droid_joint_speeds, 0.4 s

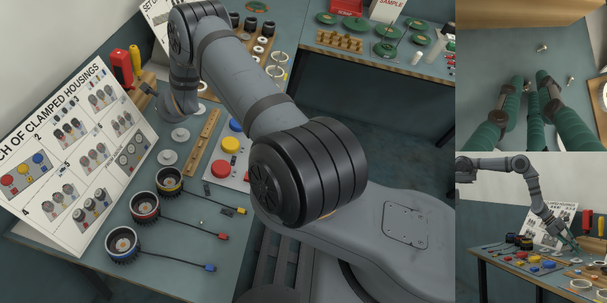R joints 7 39 81 85 18 -33 95, 598 -449 823, 40 -53 -74, 45 -59 67, 20. Torso joints 874. Base. Camera 272 199 1521, 10 -62 -78, -95 -28 10

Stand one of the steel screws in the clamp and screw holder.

[0.00, 0.00, 0.03, -0.02, 0.00, -0.01, 0.01, 0.94, 0.000, 0.000, 0.000, 0.000]
